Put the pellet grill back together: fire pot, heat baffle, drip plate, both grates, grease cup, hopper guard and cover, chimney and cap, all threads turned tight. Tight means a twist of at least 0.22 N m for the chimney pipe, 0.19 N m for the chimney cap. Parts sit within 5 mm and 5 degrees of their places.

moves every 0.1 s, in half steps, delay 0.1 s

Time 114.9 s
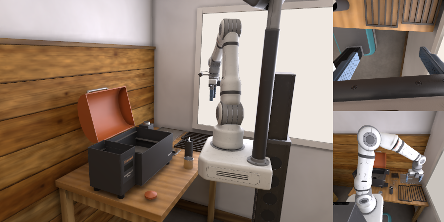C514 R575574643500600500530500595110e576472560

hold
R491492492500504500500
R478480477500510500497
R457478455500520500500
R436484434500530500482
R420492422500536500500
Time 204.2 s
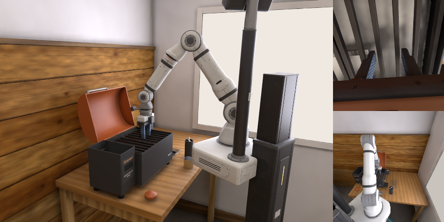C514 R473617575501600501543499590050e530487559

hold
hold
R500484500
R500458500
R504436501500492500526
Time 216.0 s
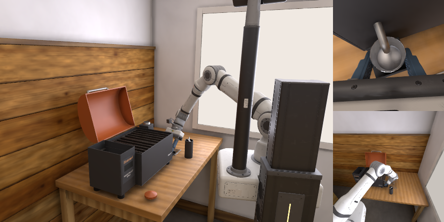C514 R502644592461581455424500565055e561528567

hold
R500498500
hold
R501496502
R510478512
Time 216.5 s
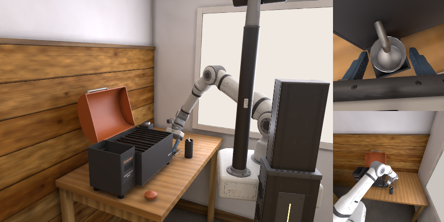C514 R502644593461581455424500565074e561528567

R520458523
R524448532503508497500
R520452540506518494494
R510466547510534486500
R502484554514552479481
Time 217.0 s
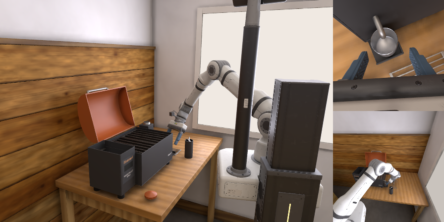C514 R507633602460585464434500575069e567519565

R493496554515562474500
R491504553515564473481
R490512549512564469500
R489516547507566469489
R489518545503566468500
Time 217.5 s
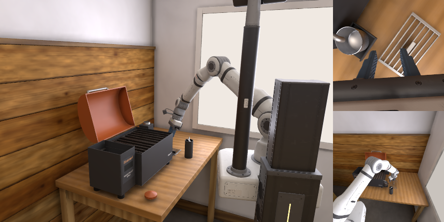C514 R505634616473596496486501599035e563517561

R489518541499566469500
R490516536497562470500
R491514532496556474500
R495516525494542481500
R496518514495528489500
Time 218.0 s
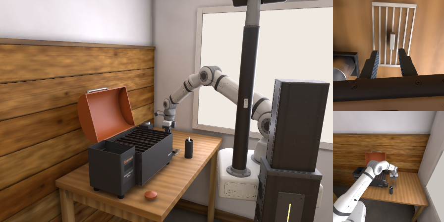C514 R502638625496600501534500594035e555528562

R497512505498514494500
hold
hold
hold
R502524501
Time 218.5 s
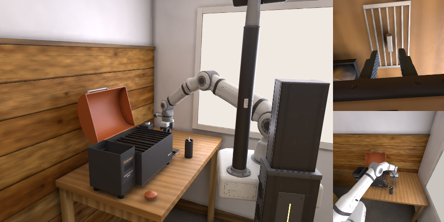C514 R502640626500600500543500590035e553534564

R503550503
R503564503
R501558502
R500544500
R500530500
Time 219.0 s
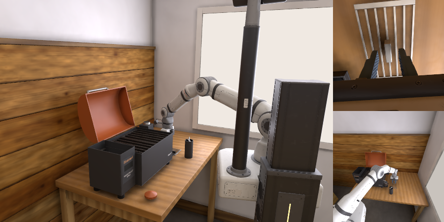C514 R502654626500600500543500590035e552544566

R500514500
hold
hold
R500500500501500502464
hold
hold
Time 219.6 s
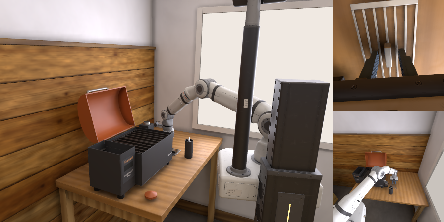C514 R502656626500600500543500591035e552545567

hold
hold
hold
hold
hold
R499476498
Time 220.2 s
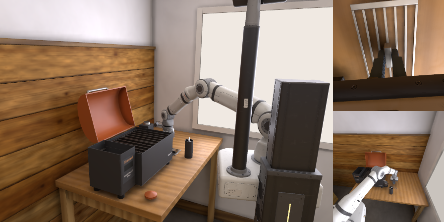C514 R502656626499600500543500590011e552545567

R499450498
R499416498
R501394496500502500500
R500378494501504502500
R500374487501508504500
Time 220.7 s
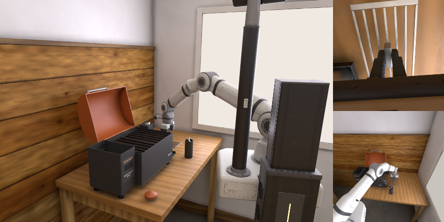C514 R502637626499600500543500590011e555529562

R500376479501512504500
R497380470504516505500
R491388450504518507500
R483400432505520509500
R469424413504514505500
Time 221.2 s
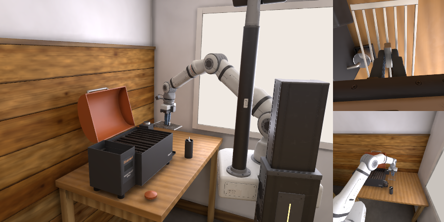C514 R501608619494600504554500584011e560510553

R457446400501506502500
R447466393
R443480390498494499500
R441490388497490497500
R438496391496488495500
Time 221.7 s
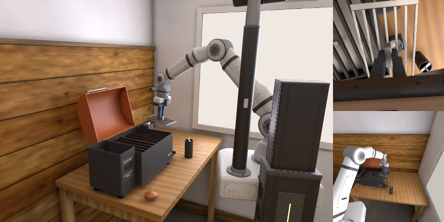C514 R489595589493600505557500582011e558496533

R438498391497490497500
R438498391497492497500
R437498390497492497500
R438500391497492497500
R438502391498494499500
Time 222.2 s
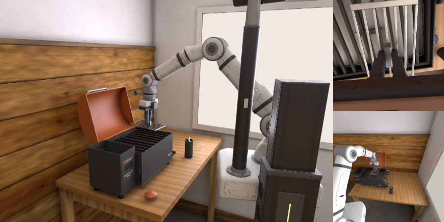C514 R474595563496600502550500586011e551496523

R438502391498494499500
R438500391498494499500
R438498391498496499500
R440498391499496498500
R440500391499496498500
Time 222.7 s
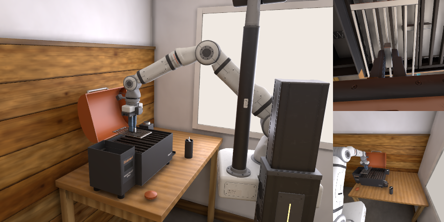C514 R456595530499600501546500589011e540502508

R441502397498496499500
R447502407498496501500
R461506433
R476510455500498500500
R489508478
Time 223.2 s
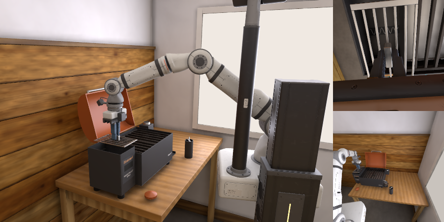C514 R443597506499600500543500590011e532510498

hold
hold
hold
hold
hold
hold
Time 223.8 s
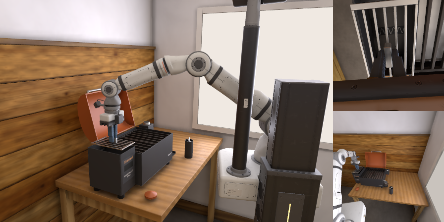C514 R442597505500600500542500591011e531511498

R501498502
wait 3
R493512504493500490500
R488524508488500481500
R486530510492500486500
R490522507
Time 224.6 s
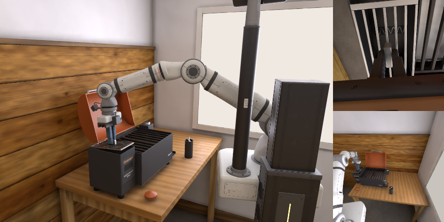C514 R440601506508600495542501591011e527518500

R496518501502500506500
R498524501505500511500
R502530499506500513500
R504530499506500513500
R502530499
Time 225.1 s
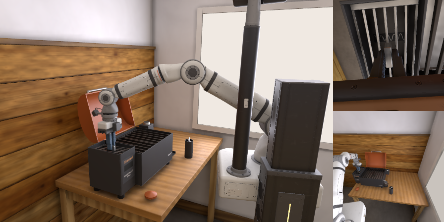C514 R440609506500600498542501591011e527518499

R502520499
R500510500
R500502500
hold
hold
R502500499500500500520
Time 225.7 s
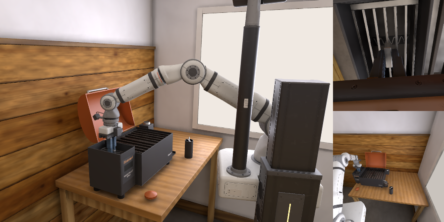C514 R440612506500600499543501590011e526518499

hold
hold
hold
hold
hold
R501486502
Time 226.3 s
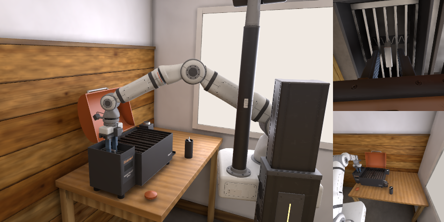C514 R440612506500600499543501591031e527518499

R501460502
R509444510500496500500
R525444522500490500500
R546456542500480500504
R569470563500470500500
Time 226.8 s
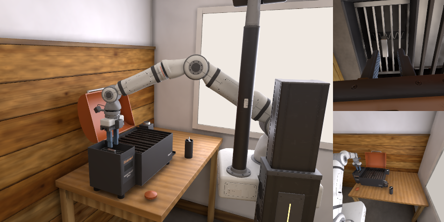C514 R442603509499600499539501592031e530512500

R585484579499464498510
R591492585499462498500
R591498587502462499506
R591502587502464499500
R589504588502464499506
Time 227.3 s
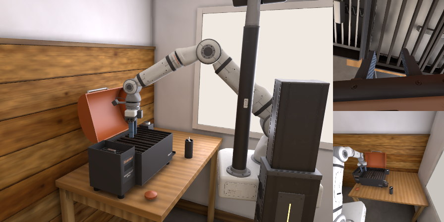C514 R463598529500600499509501600047e545497509

R587504588502464499500
R589504588502462499500
R591506587500462500500
R586506585500466500500
R578504577502468499500
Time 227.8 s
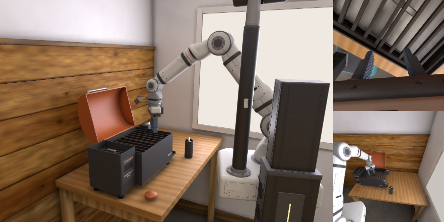C514 R490600555499600499471501596053e560489521

R562498560502474499500
R541490540502482499500
R522490523502490499500
R509494510
hold
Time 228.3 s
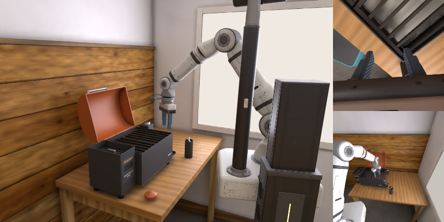C514 R502599568499600500455500589053e566487524

hold
hold
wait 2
R498500499
hold
hold
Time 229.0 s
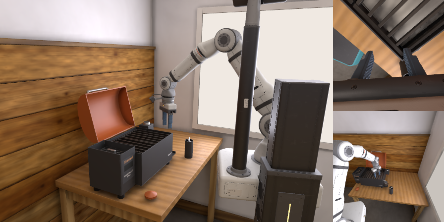C514 R501598568500600500455500589053e565487524

hold
B502500503
B507500512
B514500526
R500502500 B522501543
R498502499 B530501560
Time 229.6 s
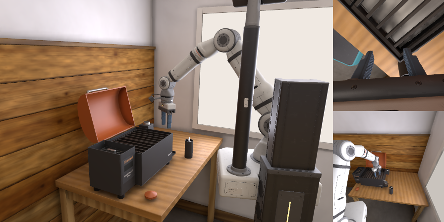C514 R500598569500600500453500588053e565487526

R498500499 B536502575
R498500501 B541503587
B545504599
R499500496500498500500 B549506607
B549507609
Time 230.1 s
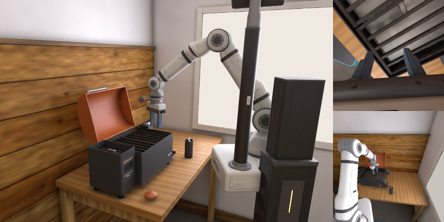C514 R482598562499600500433500574053e555487537

B546506609
B546511603
B544513585
R494508506 B535506563
B527507553
